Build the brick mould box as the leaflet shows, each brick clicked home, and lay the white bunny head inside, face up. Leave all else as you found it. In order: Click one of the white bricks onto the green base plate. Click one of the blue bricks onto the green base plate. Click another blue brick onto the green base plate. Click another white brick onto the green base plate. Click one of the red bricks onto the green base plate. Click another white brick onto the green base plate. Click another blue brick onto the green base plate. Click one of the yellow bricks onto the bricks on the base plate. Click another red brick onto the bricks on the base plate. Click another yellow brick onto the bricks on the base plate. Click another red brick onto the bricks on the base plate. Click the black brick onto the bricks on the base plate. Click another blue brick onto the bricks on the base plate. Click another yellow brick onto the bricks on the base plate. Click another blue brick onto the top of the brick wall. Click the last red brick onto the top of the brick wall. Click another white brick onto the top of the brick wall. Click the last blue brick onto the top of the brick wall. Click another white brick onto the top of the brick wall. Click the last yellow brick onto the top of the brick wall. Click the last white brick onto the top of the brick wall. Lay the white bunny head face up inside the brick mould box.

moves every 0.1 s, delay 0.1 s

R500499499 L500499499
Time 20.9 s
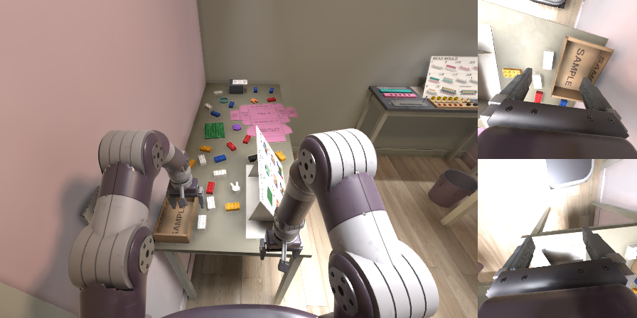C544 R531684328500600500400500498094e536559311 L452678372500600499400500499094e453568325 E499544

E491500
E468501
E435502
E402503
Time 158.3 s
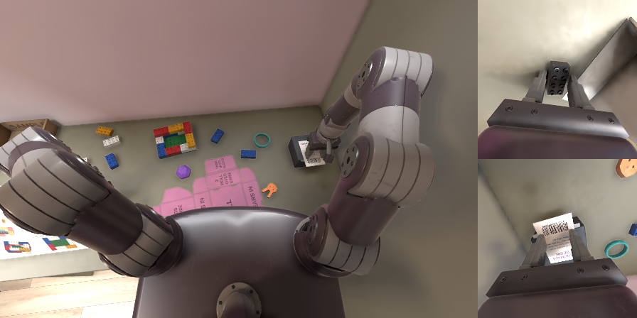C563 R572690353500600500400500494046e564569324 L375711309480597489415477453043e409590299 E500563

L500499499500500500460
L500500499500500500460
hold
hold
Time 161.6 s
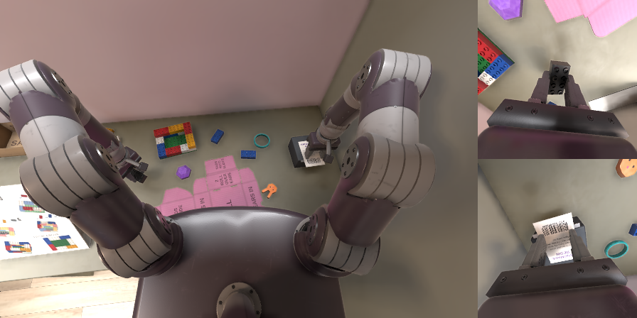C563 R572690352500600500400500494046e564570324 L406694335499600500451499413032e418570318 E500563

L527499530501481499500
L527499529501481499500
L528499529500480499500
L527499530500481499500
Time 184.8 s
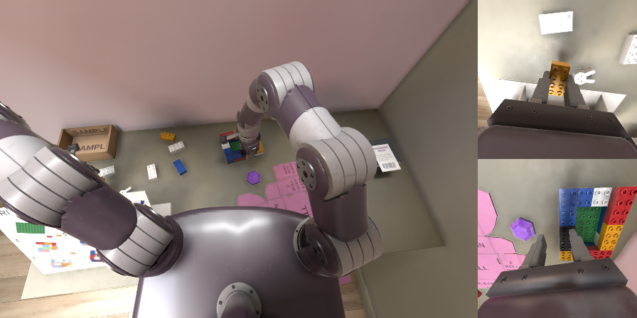C563 R513698358499600500450499587046e525578328 L374694323500600500600500501030e400574305 E500563

R554500488500482499500 L527499510501519500500
R554499485500482500500 L527499510501519500500
R554499483500482500500 L527499510500519500500
R553500481500482499500 L526499510500519500500
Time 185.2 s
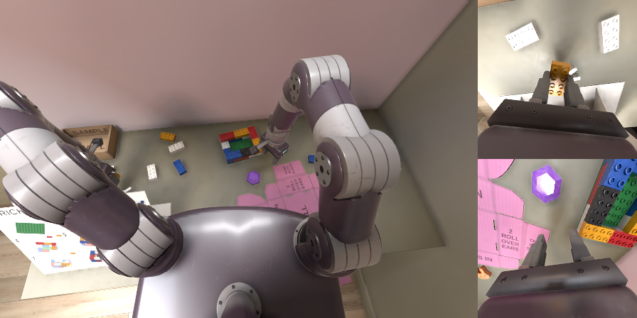C563 R533698353499600501431499572046e536575328 L384694327500600500597500475030e405572308 E500563

R552500479500481499500 L526499510500518499500
R551500476500481499500 L527499510500519499500
R549500474500482499500 L527499510500519500500
R548500471499482499500 L527499510501518500500
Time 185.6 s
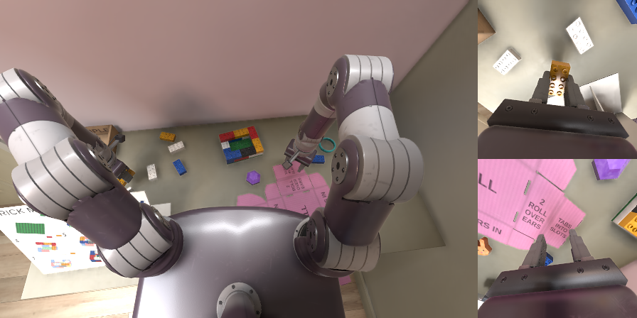C563 R555698344499600501414499550046e552573326 L396694332500600500586500448030e411571313 E500563

R548500469500481499500 L527499510501519500500
R546500467500481500500 L527499509500519500500
R544499465500482500500e537499478 L526499510500519499500
R542500463500482500500 L526499510500519499500
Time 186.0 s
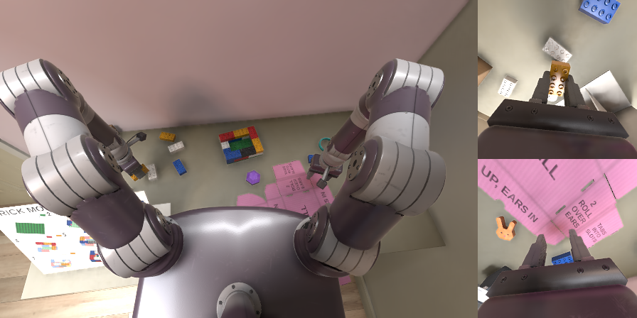C563 R578697328500600500402500521046e573571317 L408694337500600500564500423030e420569318 E500563

R540500461500482500500 L526499509500519500500
R539499459500482500500 L526499510500518500500
R537500458500481500500 L526500511500518500500
R536499458500481500500 L526499511501519499500
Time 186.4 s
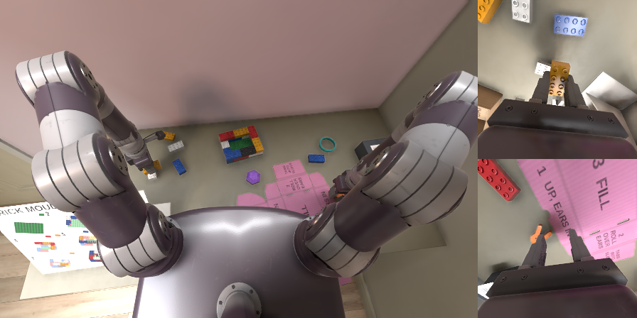C563 R594697310499600500400499493046e590570305 L420693342499600500540500408030e429569322 E500563

R534497457500482500500 L526499510501519499500
R532499456500482499500 L526499510500519500500
R529502457499483499500 L526500510500519500500
R523505465499487499500 L525500510500519499500
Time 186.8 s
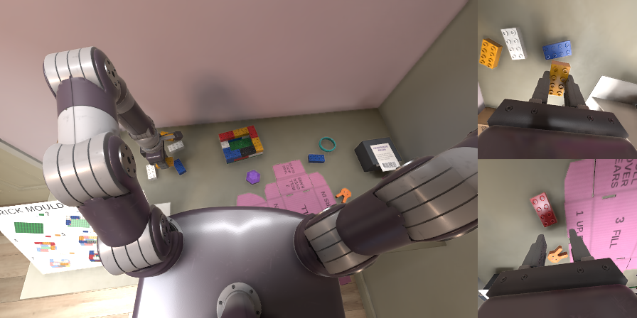C563 R607698292499600501406499466046e601571288 L431693347499600500512500401030e437569326 E500563

R515507476499491499500 L525499510500519499500
R509507487499495499500 L525499510500519500500
R504505495 L525500510500518500500
R501502499 L526500510500518499500
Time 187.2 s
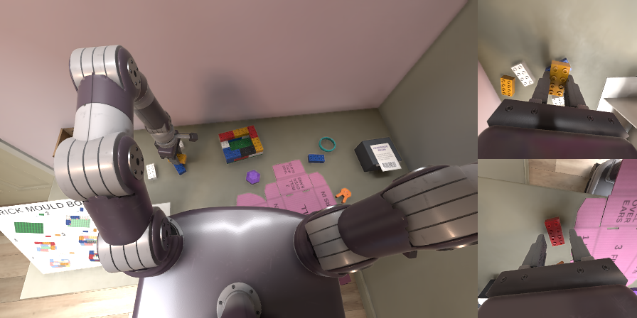C563 R611701285499600500409499458046e604574282 L441693351499600500486500401030e444570328 E500563

R500500500 L526499510500519499500
L525499511501519499500
L525499510501519499500
L525499510500519500500
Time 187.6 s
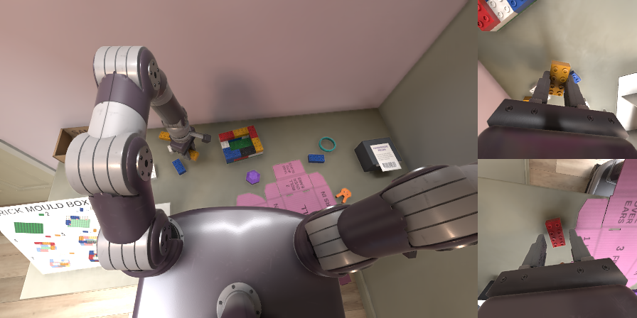C563 R611701285500600500409500458046e603575282 L454693356500600500455500411030e454571329 E500563

L525499510500519500500
L525500510500519499500
L525499510500519499500
L525499509500519499500
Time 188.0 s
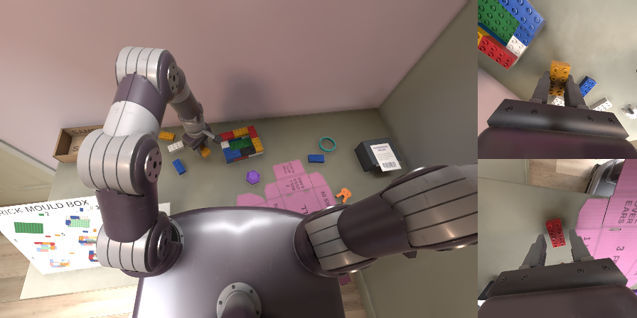C563 R611702285500600500409500458046e603575282 L464693361500600500434499425030e460572330 E500563

L526499510501518500500
L525499510501518500500
L525499510500519499500
L524500510500519499500
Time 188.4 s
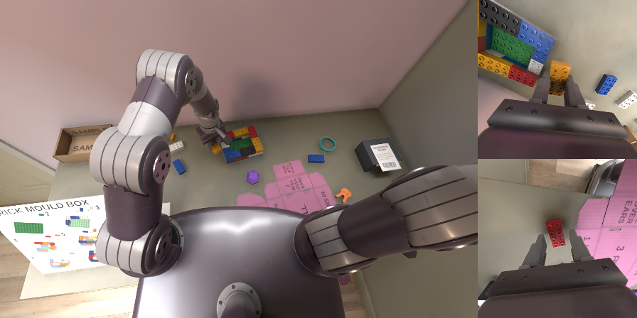C563 R611702285500600500409500459046e603575282 L475693365499600500415499447030e467574331 E500563

L523502509500518500500
L518504507500514500500
L511506504500508499500
L505506502501504499500
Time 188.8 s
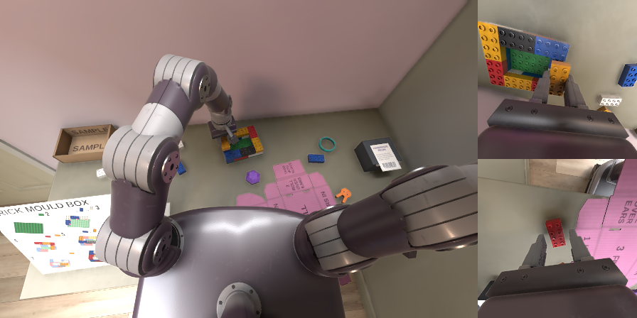C563 R611702285500600500409500459046e603575282 L484695369499600500405499468030e473578332 E500563

L501504500
L500502499
L499500499500500500500
hold
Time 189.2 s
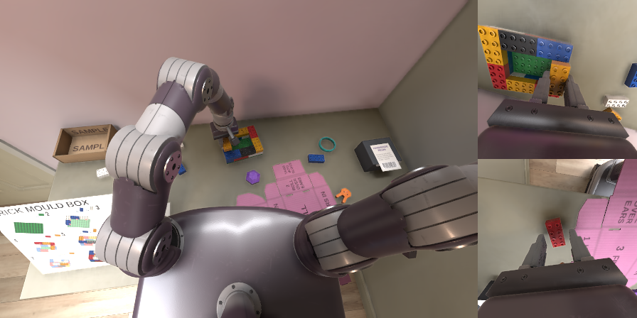C563 R611702285500600500409500459046e603575282 L486697370500600500404500471030e474581333 E500563

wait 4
R498499500 L498500499
hold
hold
hold
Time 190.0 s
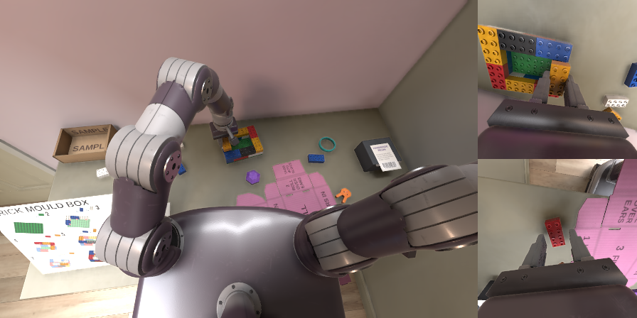C563 R611702285500600500409500458046e603575282 L485697370500600500404500471030e474581333 E500563

L499499499
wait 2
L498501501503500501500
L498504503506500502500
L498505502507501502500
L499504500506500502500
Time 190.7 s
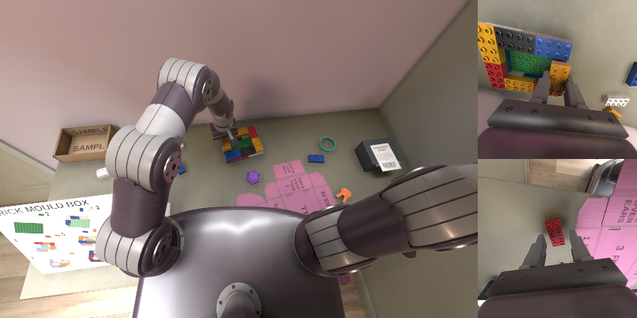C563 R611701285500600500409500459046e603575282 L485698371498600504404500471030e474581332 E500563

L500502499504500501500
L500502498
L499502498
L499501498
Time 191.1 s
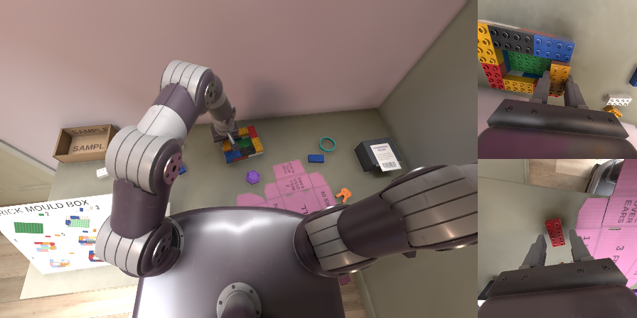C563 R611701285500600500409500459046e603575282 L485700371497599510404500471030e475582332 E500563

L499500498
L499500498
L499501499499500499500
L499503499498500499500
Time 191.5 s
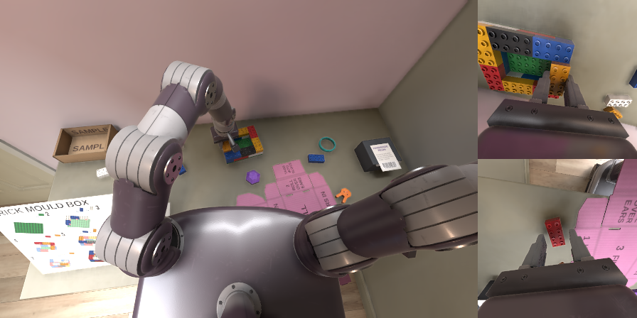C563 R611701285500600500409500458046e603575282 L485700370497599510404500471030e476582332 E500563

L499504500495500499500
L499504500494500498500
L500503500495500498500
L500501499496500498500
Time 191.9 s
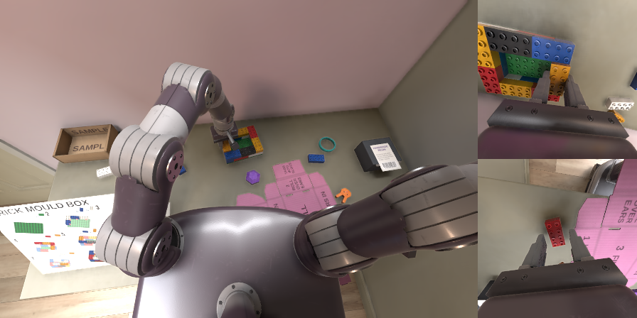C563 R611701285500600500409500459046e603575282 L485702370499600504404500471030e475584334 E500563

L499500499
hold
hold
hold
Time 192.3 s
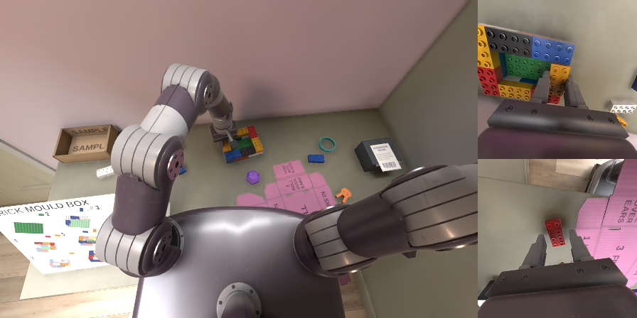C563 R611701285500600500409500459046e603575282 L485703370500600500404500471030e474586335 E500563

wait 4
L499501499
hold
L499501500
L500501500
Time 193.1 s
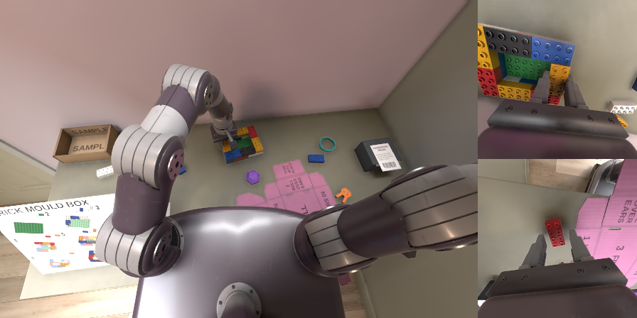C563 R611701285500600500409500459046e603575282 L485703370500600500404500471030e474586335 E500563

L500502499
L499504499
L499507499
L499511499
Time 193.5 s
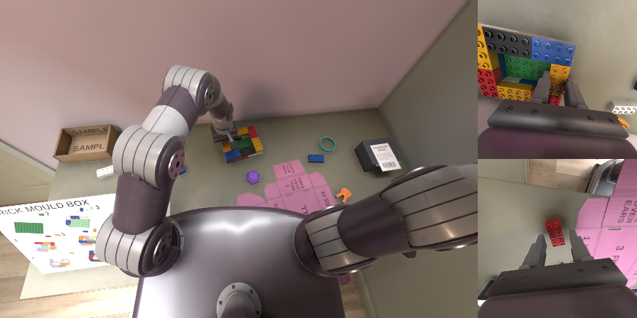C563 R611702286500600500409500459046e603575283 L485704371500600500404500471030e474587336 E500563

L499515499
L499515499497500500500
L499514499496500499500
L498513499501499500500
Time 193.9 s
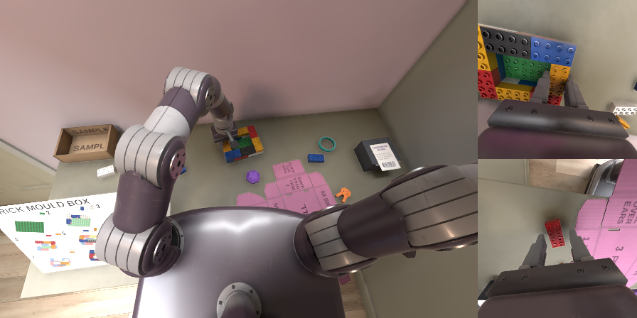C563 R611702286500600500409500459046e603575284 L485705372500600499404500471030e474589337 E500563

L498512499505499501500
L498507499503500501500
L499502499500500500500
L499501499499500499500
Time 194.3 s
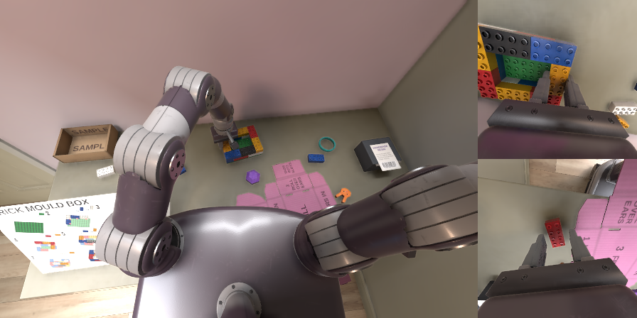C563 R611702286500600500409500459046e603575283 L485705371499600501404500471030e474588336 E500563

hold
hold
L499501499499500499516
hold
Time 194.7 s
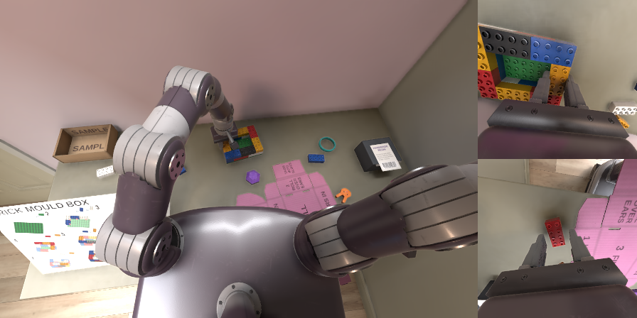C563 R611701286500600500409500459046e603575283 L485705371500600501404500471046e474588336 E500563

L499500499
hold
L499498498
L499492499
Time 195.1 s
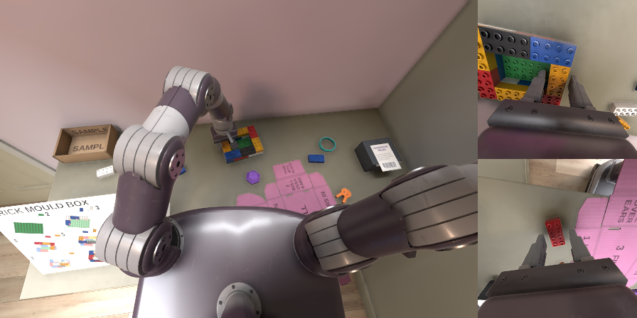C563 R611701285500600500409500459046e603575282 L485705370500600500404500471046e474588335 E500563

L499486499
L496482497500499500500
L491481495500498500500
L479487490500496500500
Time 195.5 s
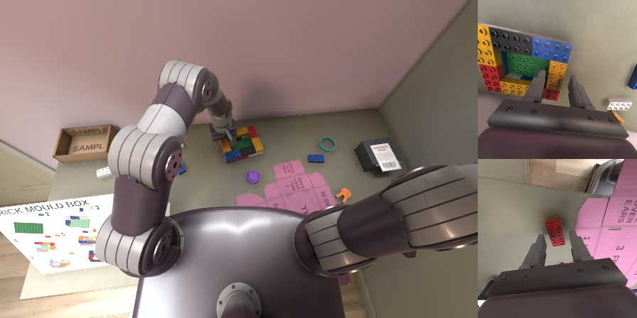C563 R611701285500600500409500459046e603575282 L484699370500600500405500470046e473583334 E500563

L466494484500494500500
L456498480500493500500
L451500478500492501500
L450500477500491501500
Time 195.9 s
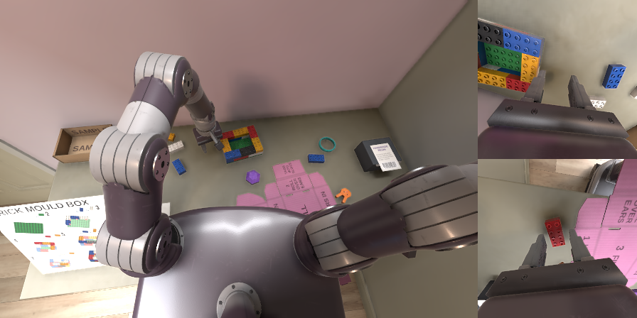C563 R611701285500600500409500459046e603575282 L469696363501600501408501462046e465577332 E500563

L450500476500491500500
L450502476499492500500
L452504478499492501500
R499499499 L462506483500493501500
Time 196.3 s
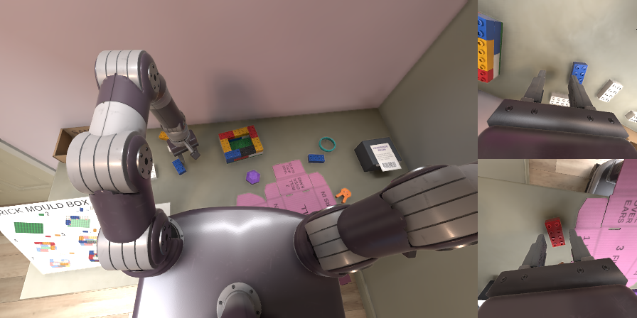C563 R611701285500600500409500459046e603575283 L445697352501600500414501449046e447573330 E500563

L474508487500495501500
L486508493
L494507497
hold
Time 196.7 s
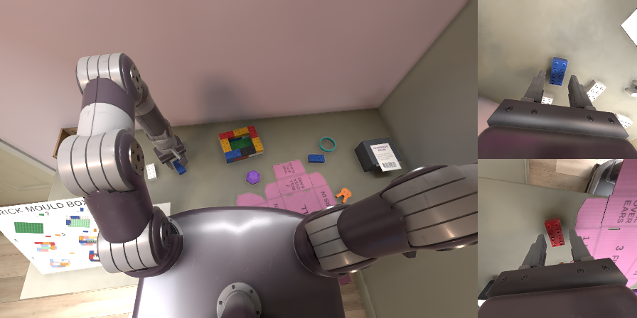C563 R611701285500600500409500459046e603575282 L438701349500600500417500445046e442576330 E500563

L499501499
hold
hold
hold
L499503500
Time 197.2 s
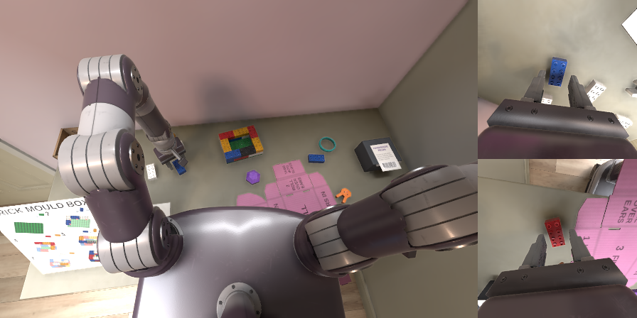C563 R611701285500600500409500459046e603575282 L438701349500600500417500445046e442576330 E500563

L498507501
L498511501
L498514501500501500500
L498515500
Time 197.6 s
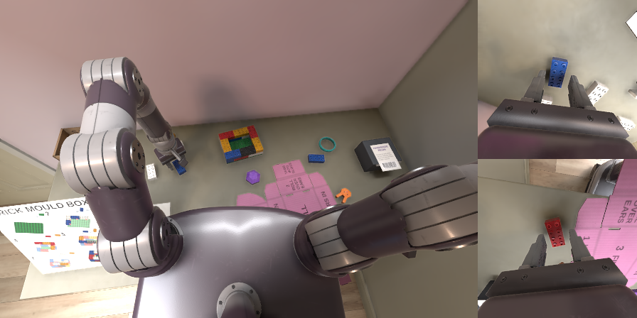C563 R611701285500600500409500459046e603575282 L438704349500600500417500445046e441579332 E500563

L498513500
L499509499
L500505499
L500502499
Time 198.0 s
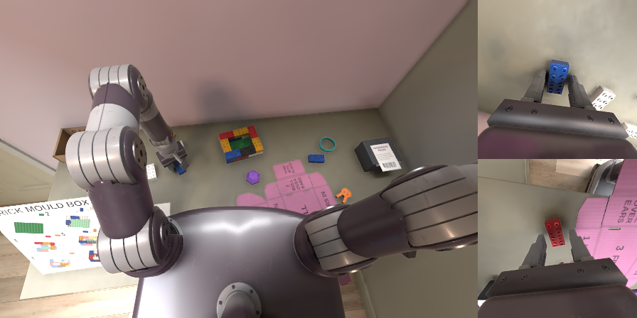C563 R611701285500600500409500459046e603575282 L437710349500600500416500446046e441584333 E500563

hold
hold
L499499499500500500460
L499499499500500500460
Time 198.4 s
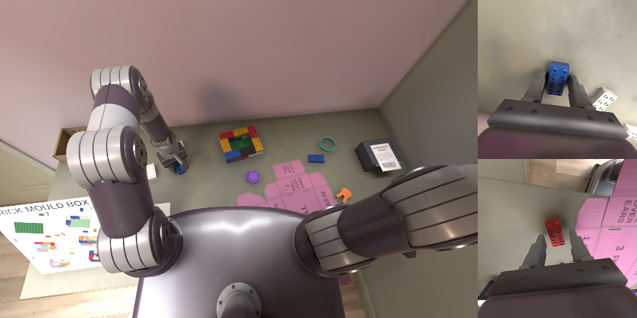C563 R611701285500600500409500459046e603575282 L437711349500600500416500446046e441585334 E500563

L499500500501500500460
L500500500501500500490
L500500499500500500490
L499500499500500500490
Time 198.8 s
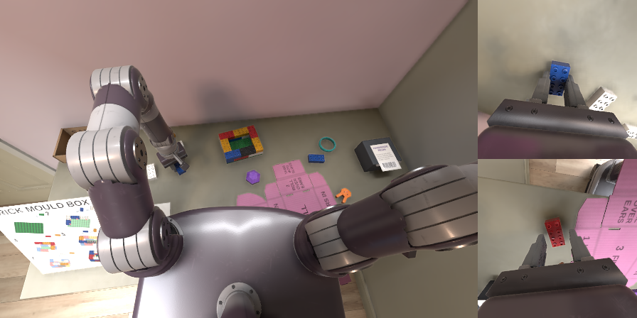C563 R611701285500600500409500459046e603575283 L437711350500600500416500446030e441585334 E500563

hold
hold
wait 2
L499492499
L500483500
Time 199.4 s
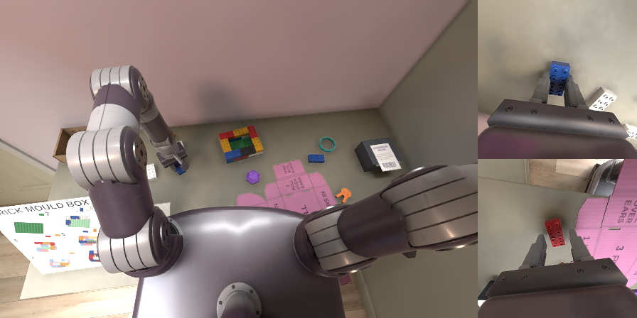C563 R611701285500600500409500459046e603575282 L437711350500600500416500446030e440585334 E500563

L502473500
L505465502500501499500
L515463508499503499500
L525466515499504500500
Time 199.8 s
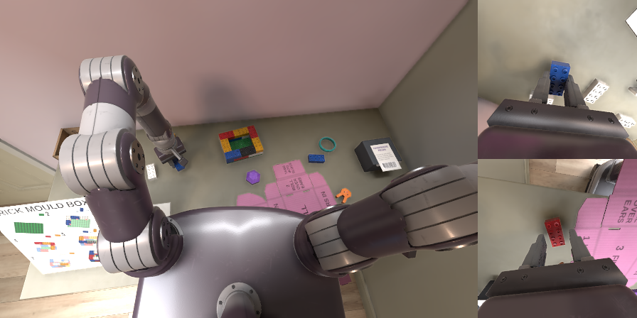C563 R611701285500600500409500459046e603575282 L438700350500600501416500446030e442575330 E500563

L534475521500506500500
L541486525500508499500
L544494527500508499500
L544498527500508499500
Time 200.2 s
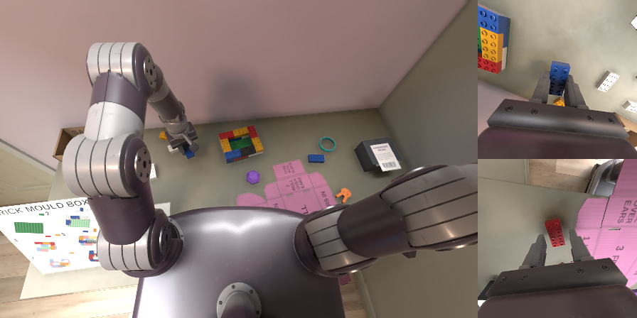C563 R611701285500600500409500459046e603575283 L452689359499600500411499454030e453568328 E500563

L543499527500508499500
L543500526500508499500
L540502524500507499500
L536504521501506499500
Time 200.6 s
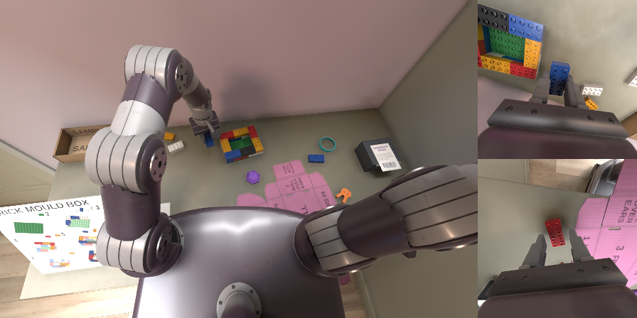C563 R611701285500600500409500459046e603575282 L471688371499600499407499464030e464573332 E500563

L525505515501505499500
L514506508
L506505503
L501503501
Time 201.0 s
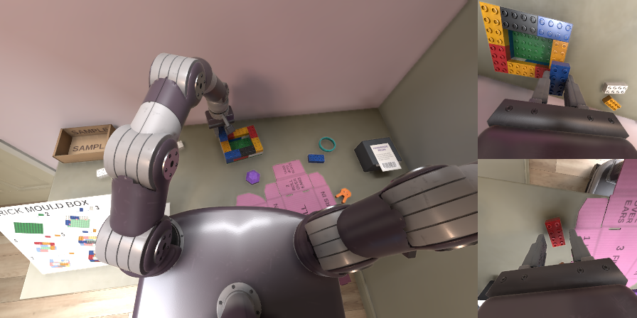C563 R611702285500600500409500459046e603575282 L482691378500600500404500471030e471580334 E500563

hold
hold
hold
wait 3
R500502501500498500500 L499504499
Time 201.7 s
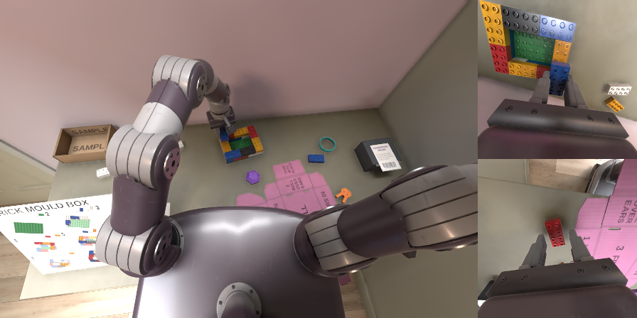C563 R611702285500600500409500459046e603575282 L483692378500600500404500471030e471581335 E500563

R500506502500497500500 L500508499
R500510503500497500500 L500511499
R501512503500497499500 L499512499
R500513502 L499510499
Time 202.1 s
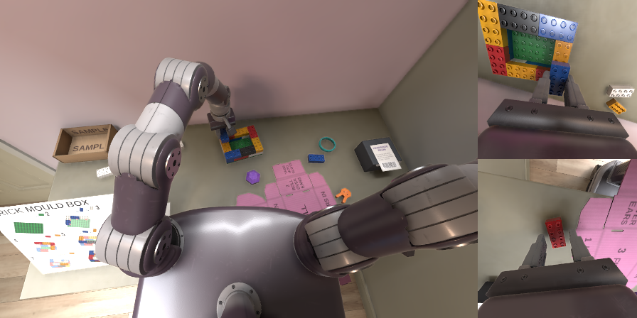C563 R611705287500600500411499455046e603579284 L483696378500600500404500471030e471584336 E500563

R499511500501499500500 L499506499
R499508499 L499503499
R500505499 L499502499
L499504499
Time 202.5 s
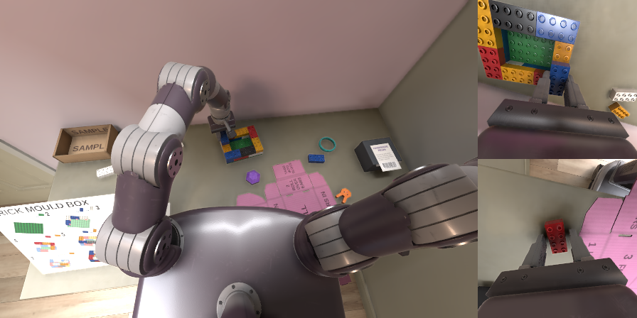C563 R611710287500600500411500454046e604583284 L483699378500600500404500471030e472586336 E500563

R499500499500500500460 L499507499
R499499500500500499460 L499511499
R499499500500500499463 L499515499500500500500
L499515499502500501500
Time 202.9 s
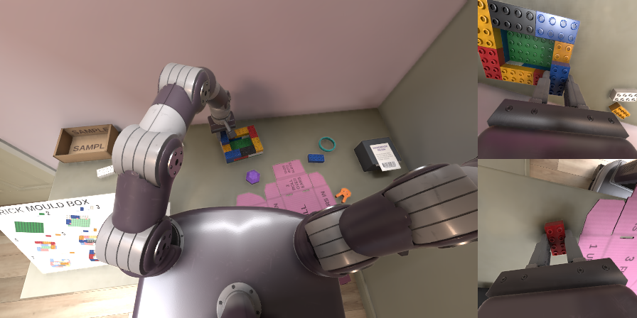C563 R612710288500600501411500454031e603584285 L483700379500600500404500471030e472587338 E500563

L499513499503500501500
L499513499500500499500
L499512499496500498500
R499499502 L499507499497500498500
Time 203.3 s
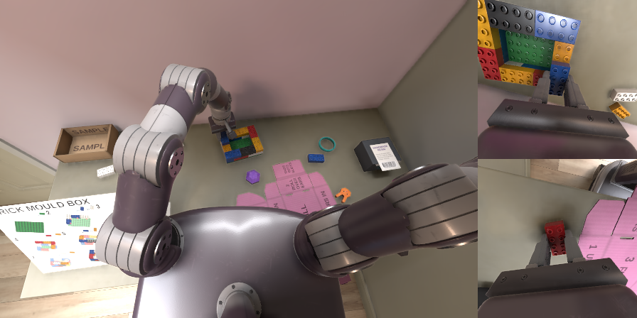C563 R612710288500600501411500454030e603584285 L483700379499600501404499471030e472587338 E500563

L499502499499500499500
L500501498
hold
L499501498500500499500
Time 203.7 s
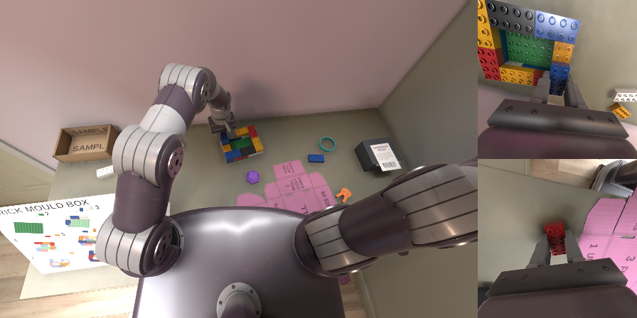C563 R612710287500600500411500454030e603584284 L483700378499600500404500471030e472587336 E500563

hold
hold
L499501499499500499516
hold
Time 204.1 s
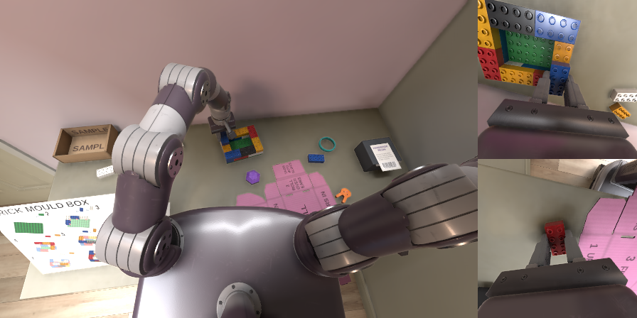C563 R611710287500600500411500454030e603584284 L483700378499600501404500471030e472587337 E500563

R499499499
hold
R499498499 L500498498
R499491499 L499493499
